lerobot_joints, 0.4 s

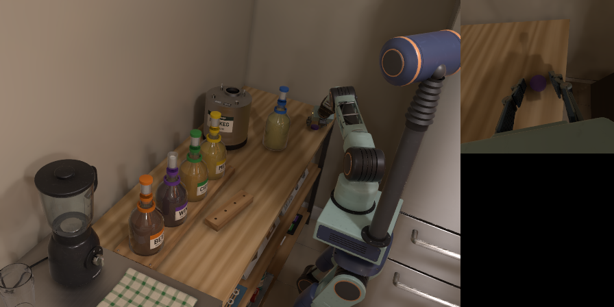R joints 60 78 -13 50 39 12 -28, 388 -764 29, 29 -60 -74, -91 -42 -1, 60. Torso joints 404. Base. Camera -101 1319 1219, 34 -75 -56, -88 -47 9
{"j1.pos": 59.6, "j2.pos": 77.9, "j3.pos": -12.6, "j4.pos": 50.4, "j5.pos": 38.9, "j6.pos": 12.3, "j7.pos": -27.6, "grip.pos": 44, "t1.pos": 404.5, "forward.pos": 0.0, "left.pos": 0.0, "turn_left.pos": 0.0}

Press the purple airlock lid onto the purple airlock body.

{"j1.pos": 59.6, "j2.pos": 78.0, "j3.pos": -12.6, "j4.pos": 50.3, "j5.pos": 38.9, "j6.pos": 12.4, "j7.pos": -27.5, "grip.pos": 24, "t1.pos": 404.5, "forward.pos": 0.0, "left.pos": 0.0, "turn_left.pos": 0.0}
